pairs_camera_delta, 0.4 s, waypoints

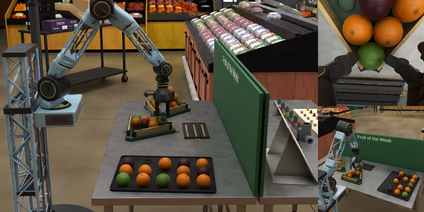R 20 67 2477, 1 96 28, -2 -28 96, 51, tips 0 -38 176, 30 94 176, 0 36 178, -30 95 176. Base. Camera 845, -1 -96 -28

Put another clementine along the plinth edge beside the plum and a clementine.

position x=+1 y=-20 z=-35 rotation rx=+0.0 ry=+0.5 rz=+0.1 grip=+17 thumb thumb_x=+0 thumb_y=-9 thumb_z=+0 index index_x=+0 index_y=+20 index_z=-11 middle middle_x=+0 middle_y=+8 middle_z=+0 ring ring_x=+0 ring_y=+20 ring_z=-12 | base forward=+0 left=+0 turn_left=+0.0
